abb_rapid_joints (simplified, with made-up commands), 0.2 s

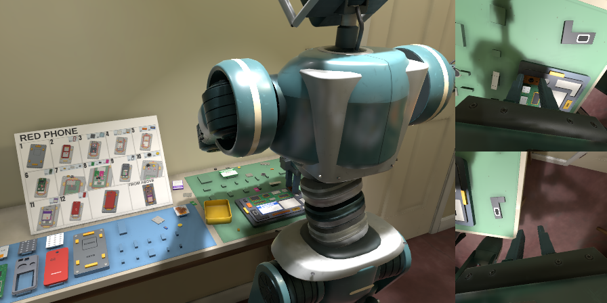R joints 84 79 -122 133 -119 64 37, 270 -307 81, 0 0 -100, 40 -92 0, 27. L joints 58 -7 -94 76 59 -83 -3, 345 -123 31, 0 0 -100, -100 -2 0, 31. Torso joints 473. Base. Camera -518 461 656, 84 -34 -44, -37 -93 0
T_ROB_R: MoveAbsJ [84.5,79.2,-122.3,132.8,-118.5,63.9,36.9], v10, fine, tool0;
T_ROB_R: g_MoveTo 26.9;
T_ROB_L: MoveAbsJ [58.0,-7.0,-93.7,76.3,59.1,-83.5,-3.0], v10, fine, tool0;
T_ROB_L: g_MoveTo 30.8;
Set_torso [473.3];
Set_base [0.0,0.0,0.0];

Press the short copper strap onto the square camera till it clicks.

T_ROB_L: MoveAbsJ [57.7,-7.0,-93.9,75.8,58.9,-83.1,-3.2], v20, fine, tool0;
T_ROB_L: g_MoveTo 0.8;
Set_base [0.0,-0.2,0.0];
